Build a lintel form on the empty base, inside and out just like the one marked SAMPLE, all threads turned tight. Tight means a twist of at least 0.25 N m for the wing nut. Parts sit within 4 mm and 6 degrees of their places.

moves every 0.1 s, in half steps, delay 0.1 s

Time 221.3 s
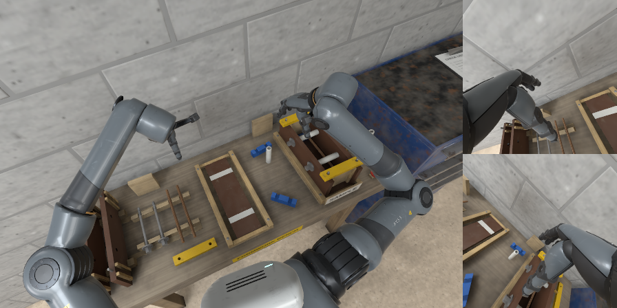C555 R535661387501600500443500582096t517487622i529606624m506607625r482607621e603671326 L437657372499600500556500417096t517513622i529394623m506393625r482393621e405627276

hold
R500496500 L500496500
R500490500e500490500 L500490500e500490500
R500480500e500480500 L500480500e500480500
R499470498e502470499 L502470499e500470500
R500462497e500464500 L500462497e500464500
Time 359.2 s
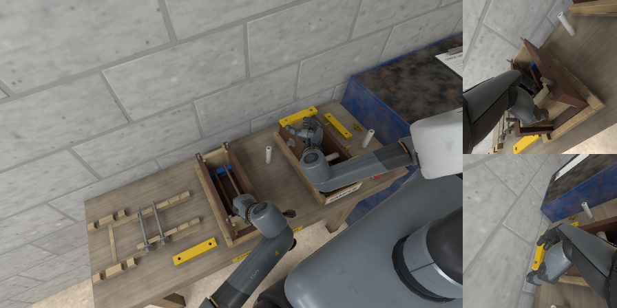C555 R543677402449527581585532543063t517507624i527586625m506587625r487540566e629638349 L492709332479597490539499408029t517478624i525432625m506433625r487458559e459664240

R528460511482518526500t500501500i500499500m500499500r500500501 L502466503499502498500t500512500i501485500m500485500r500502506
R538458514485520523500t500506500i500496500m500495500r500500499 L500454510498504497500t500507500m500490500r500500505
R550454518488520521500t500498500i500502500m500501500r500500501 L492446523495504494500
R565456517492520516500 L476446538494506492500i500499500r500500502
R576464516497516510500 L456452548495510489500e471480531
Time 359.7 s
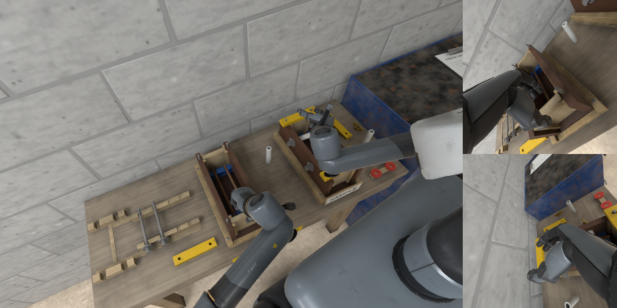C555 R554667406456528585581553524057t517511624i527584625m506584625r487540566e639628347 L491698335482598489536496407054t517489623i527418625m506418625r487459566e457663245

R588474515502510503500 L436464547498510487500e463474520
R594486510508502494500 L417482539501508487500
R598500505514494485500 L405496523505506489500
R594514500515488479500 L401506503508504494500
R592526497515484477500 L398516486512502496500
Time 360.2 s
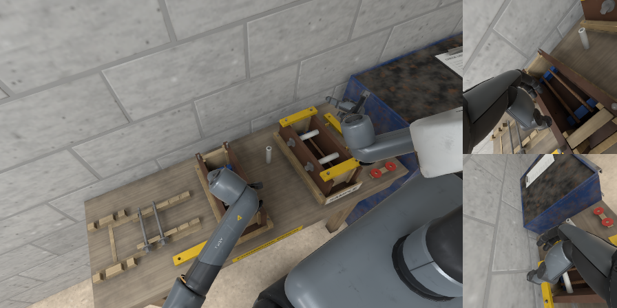C555 R582664409459525588585546527060t517509624i527586625m506585625r487540567e651599340 L467693345492599490527493404055t517489623i527418625m506418625r487460566e447656242

R586536496517482475500 L401522471515500497500
R584544496518482474500 L404526461516498498500
R578550495517482473500 L408528453516496501500
R576558492515482474500 L413530445516496501500e498466417
R573564491517484475500 L417534442518496501500e505468419
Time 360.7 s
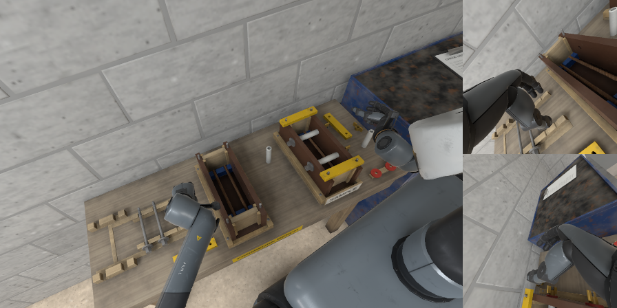C555 R602675408450522584586521546060t517509624i527586625m506585625r487540567e653595336 L444700336494600503529504404055t517489623i527418625m506418625r487460566e444648219

R569568489516488478500 L423540440520496503500
R564574490513490483500 L427546437520494503500
R561580492508494487500 L433548443520494503500
R556586496504498492500 L444548451515496504500
R546584498 L461542464511498502500
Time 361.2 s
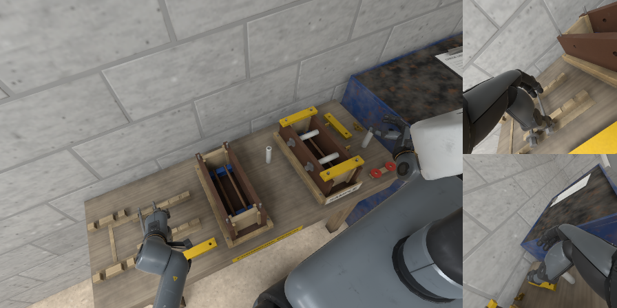C555 R621698405446521581583501555060t517509624i527586625m506585625r487540567e655614330 L422712319491597521533523408055t517489623i527418625m506418625r487460566e451646204

R532578504 L477532479507498502500
R522562506 L488520491
R512540506 L495510496
R504522505
R501510502 L500500500502500499500
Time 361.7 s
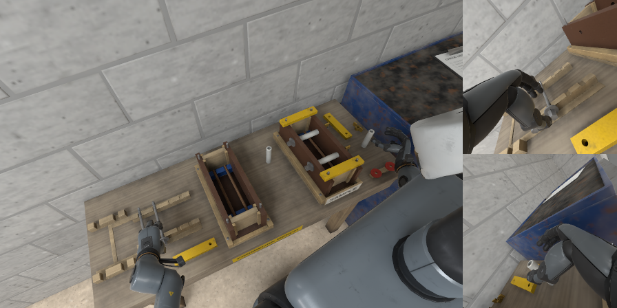C555 R626713406446521581583501556060t517509624i527586625m506585625r487540567e653627327 L419717317490597524533526409055t517489623i527418625m506418625r487460566e454648203

R500504500500500500500 L500500500
hold
hold
hold
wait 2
R500502503t500503500i500496500m500495500 L500502500t500494500i500505500m500505500
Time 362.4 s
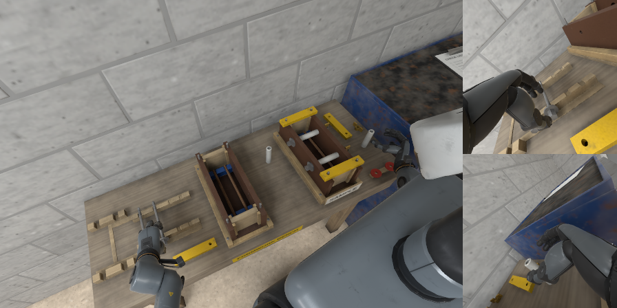C555 R626713406446521581583501556060t517509624i527586625m506585625r487540567e652627327 L419717317490597524533526409055t517489623i527418625m506418625r487460566e455648202

R496504505 L500508500
R494508509i500496500m500495500 L498514501i500505500m500505500
R491512512t500503500i500496500m500495500 L497520500t500496500i500505500m500505500
R488516514i500495500m500495500 L497524500t500497500i500505500m500505500
R489518515t500503500i500495500m500495500 L497526502t500497500i499506500m500505500
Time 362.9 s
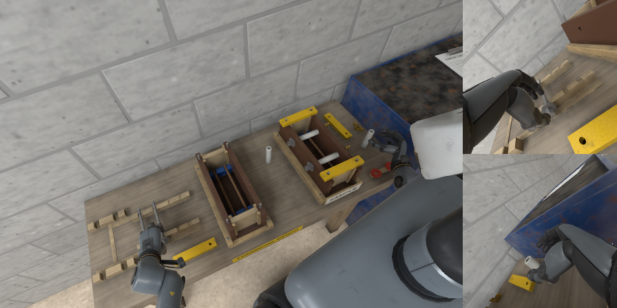C555 R624716409445521581583501556049t517513624i526579625m506578625r487540567e650631328 L418722317490597524533526409040t517482623i526425625m506426625r487460566e456650204

R490520517t500504500i500495500m500495500 L498526504t500497500i499506500m500505500
R487520517i499494500m500495500 L500524503t500497500i499506500m500505500
R489518515t500504500i499494500m500495500 L501516502t500496500i499506500m500505500
R491516512t500505500i499494500m500495500 L500510500i499506500m500505500
R494512509t500506500i499494500m500495500 L499506498t500496500i499506500m500505500
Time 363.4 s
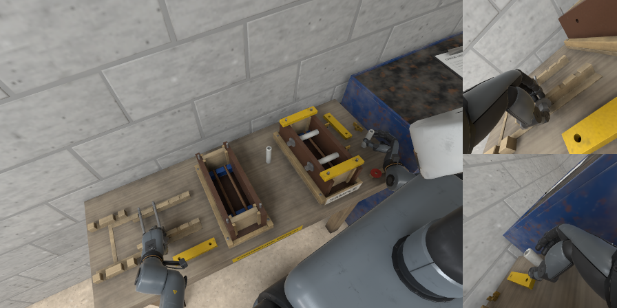C555 R621721413445521581583500556036t517518624i526571625m506570625r487540567e646637329 L418727317490597524533526409027t517478623i525435625m506433625r487460566e457653207

R496508505t500506500i499494500m500495500 Lt500496500i499506500m500505500
Rt500506500i499493500m500495500 Lt500496500i499506499m500505500
Rt500506500i499493500m500495500 Lt500496500i500501499m500505500
R500500500t500506500i499493500m500494500 Lt500501500m500505500
Rt500506500i499493500m500494500 Lt500494499i500505499m500502499
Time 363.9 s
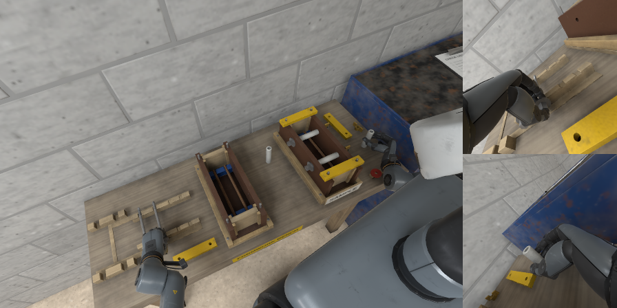C555 R621722414446521581583500556019t517526625i525561626m506562625r487540567e646638329 L418727317490597524533526409021t517476624i525438625m506440625r487460566e458653207

Rt500503499i500497499m500499499 Lt502482495i499511497m500507496r500500498
Rt501515496i499493497m500495497r500500498 L500500500t503471491i499516495m500512494r500500497
Rt502526491i499488495m500490495r500500497 L500496500t504469489i499517494m500514493
Rt503534487i499483493m500486493 L500488500498500501500i499518493r500500497
R500498500r500500497 L501472502496498501500t504469488m500514493r500500497
